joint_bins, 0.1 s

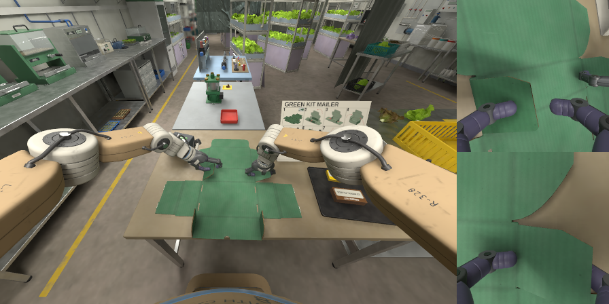R joints 84 -3 -125 43 -51 6 -123, 548 -144 2, 26 0 -97, -3 -100 -1, 35, tips 0 -25 129, 0 26 131. L joints 81 12 -111 52 -31 22 -135, 549 65 53, 19 -57 -80, -18 -82 54, 36, tips 0 27 130, 0 -26 130. Torso joints 522. Base. Head 0 44. Camera 103 1 595, 72 0 -70, 0 -100 0

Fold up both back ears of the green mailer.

128 128 128 128 128 128 128 75 128 128 128 128 128 128 121 125 130 118 136 138 125 69 128 128 128 128 128 128 128 128 128 128 128 128
